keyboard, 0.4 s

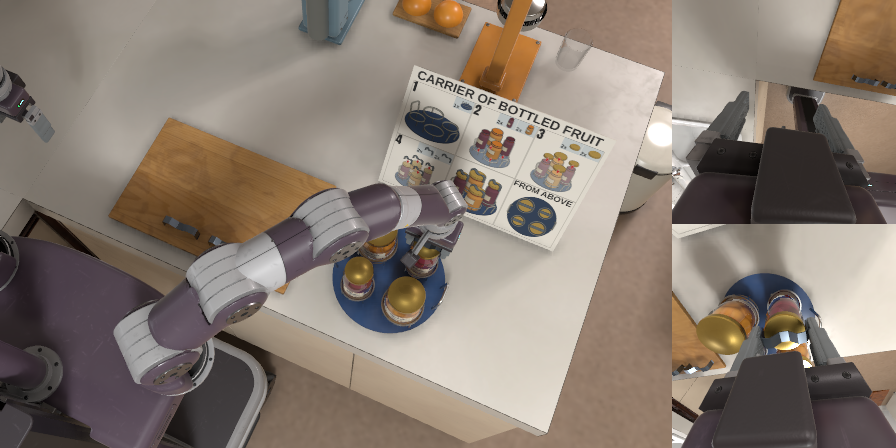R 182 1283 454, 1 100 3, 91 0 -42, 63. L -602 1147 651, 0 100 0, 91 0 -41, 94. Base. Camera 2330, 0 93 36, 100 0 0

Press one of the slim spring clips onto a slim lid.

R> a1 r1 s1 x10 L> s1
